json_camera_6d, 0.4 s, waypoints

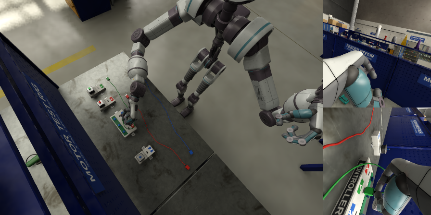R -269 96 1057, -78 55 30, 44 82 -36, 0, tips 23 46 134, 28 64 136, 9 56 79. L 445 87 581, -85 30 43, 3 -78 62, 17, tips 24 -32 133, 26 -85 135, 9 -55 93. Base. Camera 1969, 8 -38 -92
{"right": {"position": [-0.269, 0.096, 1.057], "rotation": [0.439, 0.148, 0.886, 0.443, 0.822, -0.357], "gripper": 0.000, "thumb": [0.023, 0.046, 0.134], "index": [0.028, 0.064, 0.136], "middle": [0.009, 0.056, 0.079]}, "left": {"position": [0.445, 0.087, 0.581], "rotation": [-0.523, -0.546, -0.654, 0.035, -0.781, 0.624], "gripper": 0.017, "thumb": [0.024, -0.032, 0.133], "index": [0.026, -0.085, 0.135], "middle": [0.009, -0.055, 0.093]}, "base": [0.000, 0.000, 0.000]}

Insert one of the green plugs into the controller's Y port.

{"right": {"position": [-0.271, 0.102, 1.069], "rotation": [0.450, 0.161, 0.879, 0.444, 0.813, -0.376], "gripper": 0.000, "thumb": [0.029, 0.076, 0.114], "index": [0.035, 0.036, 0.113], "middle": [0.009, 0.056, 0.079]}, "left": {"position": [0.445, 0.088, 0.580], "rotation": [-0.523, -0.546, -0.655, 0.035, -0.781, 0.624], "gripper": 0.017, "thumb": [0.024, -0.031, 0.134], "index": [0.025, -0.084, 0.135], "middle": [0.009, -0.054, 0.093]}, "base": [0.000, 0.000, 0.000]}
